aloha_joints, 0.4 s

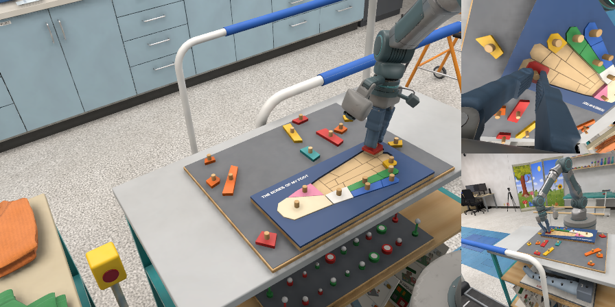R joints 24 26 107 13 55 -46, 489 -152 859, -5 22 -97, -24 94 22, 10. Torso joints 54. Base. Camera -133 571 1508, 73 -36 -58, -51 -85 -11
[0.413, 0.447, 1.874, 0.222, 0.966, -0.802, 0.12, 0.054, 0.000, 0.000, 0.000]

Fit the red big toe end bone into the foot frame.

[0.413, 0.466, 1.880, 0.226, 0.941, -0.810, 0.09, 0.054, 0.000, 0.000, 0.000]
